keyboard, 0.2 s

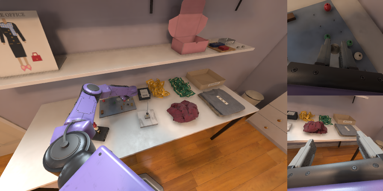R 530 385 -117, 3 12 99, 92 -38 2, 94. L -236 659 626, -70 67 26, 34 0 94, 23. Head 34 45. Camera 1544, 0 71 71, 100 0 0

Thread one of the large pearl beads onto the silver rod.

L> d15 r25 s35 e4 x23
